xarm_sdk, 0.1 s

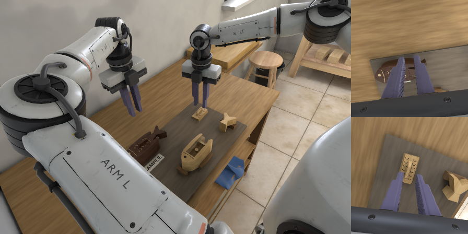R 576 -31 82, -1 0 -100, -84 -55 1, 26. L 590 220 155, 0 0 -100, 36 -93 0, 18. Base. Camera 95 285 576, 66 -28 -70, -45 -89 -7
right.set_servo_cartesian([576.1, -30.9, 82.2, 179.6, 0.3, -56.8])
right.set_gripper_position(170)
left.set_servo_cartesian([589.8, 220.0, 155.1, 179.9, -0.1, 21.3])
left.set_gripper_position(123)
base.move(0.0, 0.0, 0.0)

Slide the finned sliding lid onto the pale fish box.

right.set_servo_cartesian([579.4, -26.7, 62.2, 179.9, 0.0, -63.8])
left.set_servo_cartesian([589.6, 219.9, 154.5, 179.9, 0.0, 21.3])
